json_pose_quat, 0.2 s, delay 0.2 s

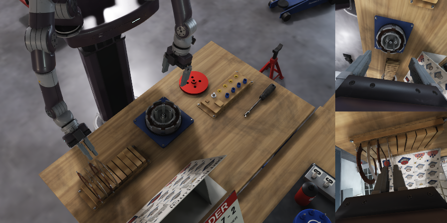R 483 -355 986, 76 14 -63, -18 98 1, 15. L 425 73 1110, 5 -27 -96, 98 19 0, 94. Base. Camera 1175 -439 2173, -48 30 -82, 56 83 -2
{"right": {"position": [0.483, -0.355, 0.986], "rotation": [0.429, -0.079, 0.899, 0.042], "gripper": 0.015}, "left": {"position": [0.425, 0.073, 1.110], "rotation": [0.104, 0.631, 0.764, -0.088], "gripper": 0.094}, "base": [0.000, 0.000, 0.000]}

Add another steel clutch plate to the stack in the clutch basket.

{"right": {"position": [0.498, -0.352, 0.974], "rotation": [0.427, -0.080, 0.900, 0.041], "gripper": 0.000}, "left": {"position": [0.426, 0.073, 1.110], "rotation": [0.103, 0.631, 0.764, -0.089]}}
